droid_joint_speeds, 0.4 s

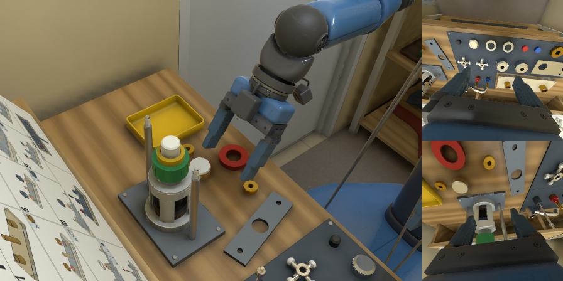R joints -16 9 96 -3 -73 6, 590 -86 127, 52 9 -85, -17 99 0, 77. L joints 1 0 123 0 -107 -1, 467 221 185, 28 0 -96, 0 100 0, 94. Torso joints 757. Base. Camera 916 297 703, -41 -54 -73, -84 54 6

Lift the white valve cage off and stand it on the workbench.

[0.14, 0.04, -0.27, -0.09, 0.74, 0.08, 0.18, 0.00, 0.00, -0.01, 0.00, 0.00, 0.00, 0.00, 0.000, 0.000, 0.000, 0.000]
